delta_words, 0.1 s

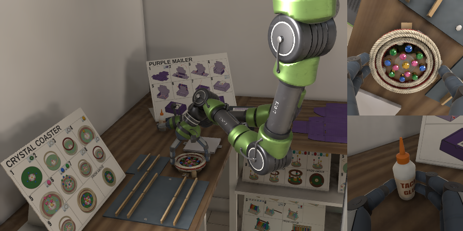R -86 731 1711, -57 35 75, 79 -1 61, 26, tips 0 -21 145, 12 22 146, -12 22 146. L 22 723 1350, 2 100 0, -99 2 -14, 113, tips 0 65 145, 12 -65 146, -12 -65 146. Base. Camera 1546, -2 38 93, 100 5 0

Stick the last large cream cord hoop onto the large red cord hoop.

R down 2 tipaway 0 close 15t500507498i500494498m500493498 L down 4 tipaway 0 close 15t500489502i500509502m500511502 B500500500
